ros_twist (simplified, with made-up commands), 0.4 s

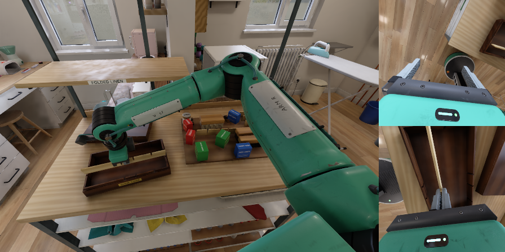R 560 41 85, 21 -1 -98, 97 -8 21, 3. L 513 439 267, 0 0 -100, 0 -100 0, 110. Base. Head -23 39. Camera 134 -30 546, 71 -30 -63, -38 -92 0

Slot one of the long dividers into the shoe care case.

right_twist: {linear: {x: 0.001, y: 0.000, z: -0.006}, angular: {x: -0.01, y: 0.02, z: 0.00}}
right_gripper: {position: 0.000}
left_twist: {linear: {x: 0.000, y: 0.000, z: 0.000}, angular: {x: 0.00, y: 0.00, z: 0.00}}
left_gripper: {position: 0.110}
cmd_vel: {linear: {x: 0.000, y: 0.000}, angular: {z: 0.000}}
head: {pan: 0.00, tilt: 0.00}
